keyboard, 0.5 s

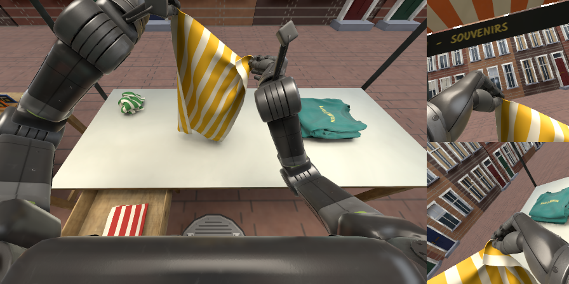R 125 205 444, -46 21 86, 89 1 47, 0, tips 13 37 125, 23 50 126, 3 51 127, -13 46 121, -28 49 109. L -92 85 453, 42 47 78, 16 80 -57, 0, tips 12 -42 124, 22 -48 125, 2 -47 125, -13 -47 122, -27 -49 109. Base. Head 0 54. Camera 1446, 0 81 58, 100 0 0

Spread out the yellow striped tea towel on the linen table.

R> a36 f28 s16 i1 q8 j1 L> d15 r34 s2 i4 q1 j14
